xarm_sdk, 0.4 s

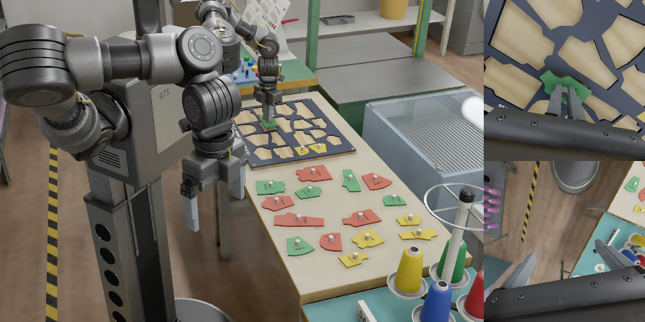R 438 -295 435, 0 0 -100, 13 99 0, 110. L -24 680 47, 0 0 -100, 95 -31 0, 11. Base. Camera 910 -931 1033, -46 71 -54, 84 54 -1
right.set_servo_cartesian([438.4, -294.8, 434.6, 180.0, -0.2, 172.4])
right.set_gripper_position(850)
left.set_servo_cartesian([-24.2, 679.8, 46.8, 179.8, 0.1, 72.1])
left.set_gripper_position(88)
base.move(0.0, 0.0, 0.0)

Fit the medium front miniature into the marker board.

right.set_servo_cartesian([438.8, -294.9, 434.5, 180.0, -0.2, 172.4])
left.set_servo_cartesian([-23.7, 679.4, 42.7, 179.8, 0.1, 72.2])
left.set_gripper_position(3)
